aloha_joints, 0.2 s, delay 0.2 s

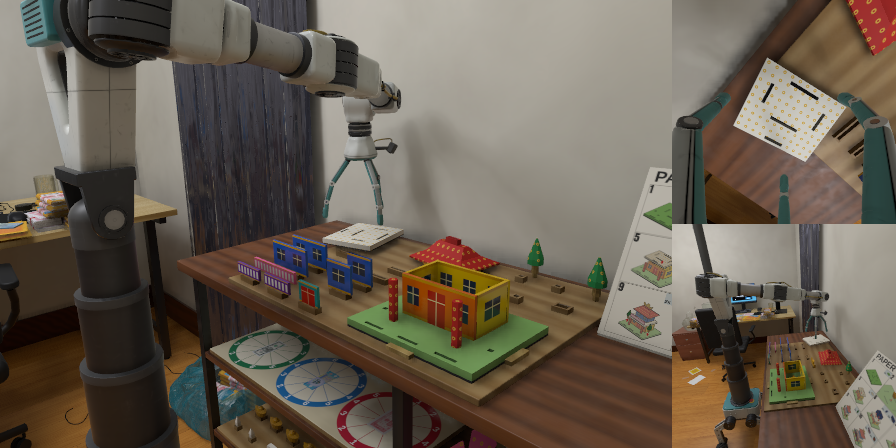R joints 80 -3 -96 29 -90 78 19, 675 77 88, 0 -1 -100, -97 -25 0, 175, tips 0 -96 199, 83 48 199, -83 48 200. Torso joints 457. Base. Camera -266 -931 432, 62 74 -26, 76 -65 -4
[1.395, -0.053, -1.673, 0.513, -1.579, 1.366, 0.326, 1.00, 0.000, -0.096, 0.199, 0.083, 0.048, 0.199, -0.083, 0.048, 0.200, 0.457, 0.000, 0.000, 0.000]

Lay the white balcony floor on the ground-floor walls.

[1.394, -0.053, -1.672, 0.511, -1.578, 1.365, 0.324, 1.00, 0.000, -0.096, 0.199, 0.083, 0.049, 0.199, -0.083, 0.048, 0.199, 0.457, 0.000, -0.002, 0.000]
